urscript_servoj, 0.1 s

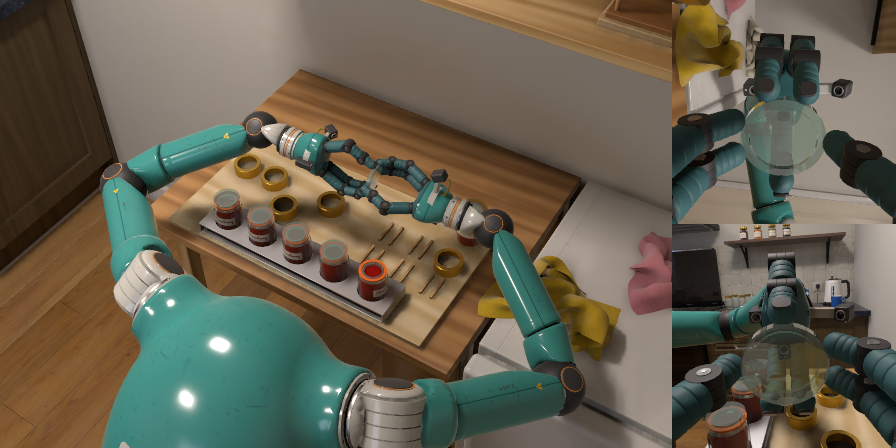R joints 79 52 -34 103 145 -41 26, 492 40 223, -11 99 11, 99 11 0, 49, tips 0 -34 146, 12 32 147, -12 33 147. L joints 73 73 -26 114 -39 40 -51, 491 59 225, 10 -99 -11, 1 -11 99, 47, tips 0 33 145, 12 -32 146, -12 -31 147. Torso joints 366. Base. Camera -513 -597 1383, 55 40 -73, 56 -83 -4
servoj([1.3764, 0.9054, -0.5849, 1.7988, 2.5391, -0.7200, 0.4593]) # right
rq_move(156) # right
set_thumb([0.000, -0.034, 0.146]) # right
set_index([0.012, 0.032, 0.147]) # right
set_middle([-0.012, 0.033, 0.147]) # right
servoj([1.2656, 1.2774, -0.4483, 1.9820, -0.6795, 0.7011, -0.8822]) # left
rq_move(160) # left
set_thumb([0.000, 0.033, 0.145]) # left
set_index([0.012, -0.032, 0.146]) # left
set_middle([-0.012, -0.031, 0.147]) # left
set_torso([0.366])
set_base([0.000, 0.000, 0.0000])

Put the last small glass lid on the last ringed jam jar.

rq_move(187) # right
set_thumb([0.000, -0.028, 0.145]) # right
set_index([0.012, 0.029, 0.146]) # right
set_middle([-0.012, 0.029, 0.146]) # right
rq_move(189) # left
set_thumb([0.000, 0.030, 0.144]) # left
set_index([0.012, -0.029, 0.146]) # left
set_middle([-0.012, -0.029, 0.146]) # left
